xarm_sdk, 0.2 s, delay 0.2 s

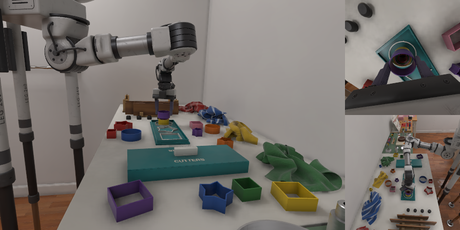R 453 392 71, 0 0 -100, 100 0 0, 63. Base. Camera 716 -567 272, -22 95 -21, 97 23 4
arm.set_servo_cartesian([453.1, 392.3, 70.9, 179.9, -0.1, 90.0])
arm.set_gripper_position(488)
base.move(0.0, 0.0, 0.0)

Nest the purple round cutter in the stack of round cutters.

arm.set_servo_cartesian([453.0, 392.5, 63.9, 180.0, 0.0, 90.0])
arm.set_gripper_position(465)
